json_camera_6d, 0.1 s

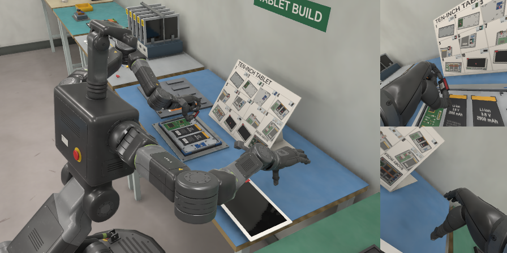R 327 146 1196, 36 65 66, 73 -65 24, 96, tips 15 -12 123, 21 106 124, 4 106 125, -13 107 122, -28 104 102. L 25 -51 1560, 43 67 60, -51 73 -45, 20, tips 17 -22 107, 17 -70 108, 6 -44 65, -10 -42 58, -22 -41 52. Base. Camera 878, 1 -84 -55
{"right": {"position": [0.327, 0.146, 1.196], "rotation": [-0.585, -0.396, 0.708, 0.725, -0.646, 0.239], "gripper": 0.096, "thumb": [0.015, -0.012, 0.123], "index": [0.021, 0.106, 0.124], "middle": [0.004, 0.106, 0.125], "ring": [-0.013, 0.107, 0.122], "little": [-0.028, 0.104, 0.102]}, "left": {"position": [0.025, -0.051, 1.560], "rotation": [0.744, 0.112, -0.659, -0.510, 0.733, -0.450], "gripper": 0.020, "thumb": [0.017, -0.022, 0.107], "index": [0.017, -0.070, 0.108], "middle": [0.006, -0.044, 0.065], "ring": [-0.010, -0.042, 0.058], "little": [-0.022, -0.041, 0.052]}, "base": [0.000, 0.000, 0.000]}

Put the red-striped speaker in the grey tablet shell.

{"right": {"position": [0.326, 0.146, 1.196], "rotation": [-0.585, -0.395, 0.708, 0.725, -0.646, 0.239], "gripper": 0.096, "thumb": [0.015, -0.012, 0.123], "index": [0.021, 0.106, 0.124], "middle": [0.004, 0.106, 0.125], "ring": [-0.013, 0.107, 0.122], "little": [-0.028, 0.104, 0.102]}, "left": {"position": [0.049, -0.020, 1.523], "rotation": [0.673, 0.200, -0.713, -0.629, 0.662, -0.408], "gripper": 0.005, "thumb": [0.016, -0.025, 0.105], "index": [0.018, -0.066, 0.107], "middle": [0.006, -0.044, 0.065], "ring": [-0.010, -0.041, 0.058], "little": [-0.021, -0.040, 0.053]}, "base": [0.000, 0.000, 0.000]}
